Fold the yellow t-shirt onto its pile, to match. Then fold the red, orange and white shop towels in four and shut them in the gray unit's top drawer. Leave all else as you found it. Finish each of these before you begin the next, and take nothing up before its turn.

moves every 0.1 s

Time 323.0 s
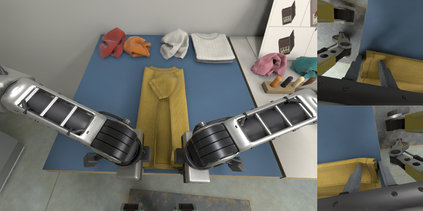C555 R520616282490599511498511401039e594549295 L489616283511599510502490599039e416545301 E500555

R500501503500500500494 L500501502500500500495
R500501504 L500501504
R500501506500500500493 L500501505501500500492
R500501506 L500501506
R500501505500500500491 L500501504500500500494
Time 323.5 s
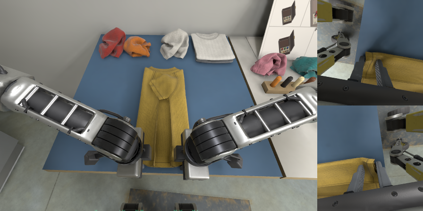C555 R520616283490599510499510401027e594548295 L489616284511599510502489599026e416544301 E500555

R500501504 L500501504
R500501504500500500495 L500501504500500500493
R501501505 L500501504
R501502504500501500494 L500502504500500500495
R501502504 L500502504e501496502
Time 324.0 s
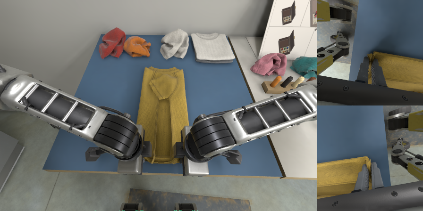C555 R520616285490599511498511401008e594548295 L489616286511599511502489599008e416544301 E500555

R501502503500500500500 L499502503
hold
hold
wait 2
L500502502
hold
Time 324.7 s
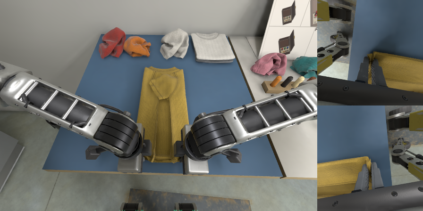C555 R520616286490599511498511401008e595547295 L489616287511599511502489599008e416542301 E500555

hold
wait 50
R500488502497500500500 L500488502497500500500
R501474504495500500500 L500474504495500500500
R501468507494500500500 L500468507494500500500
R500469508495500500500 L500469508494500501500
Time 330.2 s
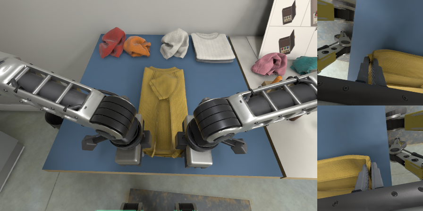C555 R520607287490599505498505400008e596542296 L489607289511599505502495600008e414536302 E500555

R500470512495500500500 L501470512495500501500
R501471515496500500500e504478502 L501471515496500500500
R501473518497500500500e502478502 L501473519497500500500
R501474521497500500500 L500474521498500500500
R501476524 L501476523498500500500
